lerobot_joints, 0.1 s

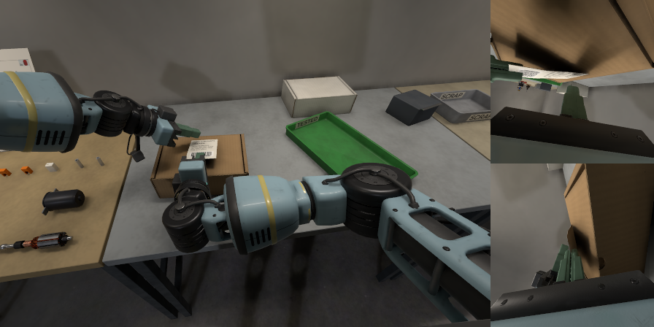R joints 93 2 -98 93 -9 -94 7, 574 70 114, 98 -2 -20, -20 0 -98, 0. L joints 129 28 -132 78 -1 20 102, 665 89 124, 39 -71 -59, 88 48 0, 0. Torso joints 436. Base. Head -5 46. Camera 178 -7 498, 69 -6 -72, -9 -100 0
{"right_j1.pos": 92.8, "right_j2.pos": 1.6, "right_j3.pos": -97.5, "right_j4.pos": 93.4, "right_j5.pos": -8.8, "right_j6.pos": -93.9, "right_j7.pos": 7.0, "right_grip.pos": 0, "left_j1.pos": 129.2, "left_j2.pos": 27.7, "left_j3.pos": -132.2, "left_j4.pos": 78.1, "left_j5.pos": -1.1, "left_j6.pos": 20.1, "left_j7.pos": 102.5, "left_grip.pos": 0, "t1.pos": 436.4, "forward.pos": 0.0, "left.pos": 0.0, "turn_left.pos": 0.0, "pan.pos": -5.0, "tilt.pos": 46.1}

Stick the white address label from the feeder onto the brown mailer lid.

{"right_j1.pos": 92.2, "right_j2.pos": 1.5, "right_j3.pos": -97.9, "right_j4.pos": 92.8, "right_j5.pos": -9.3, "right_j6.pos": -93.5, "right_j7.pos": 7.4, "right_grip.pos": 0, "left_j1.pos": 125.8, "left_j2.pos": 26.7, "left_j3.pos": -130.8, "left_j4.pos": 76.3, "left_j5.pos": -1.2, "left_j6.pos": 19.1, "left_j7.pos": 101.0, "left_grip.pos": 0, "t1.pos": 436.4, "forward.pos": 0.1, "left.pos": -0.1, "turn_left.pos": 0.0, "pan.pos": -5.0, "tilt.pos": 46.1}
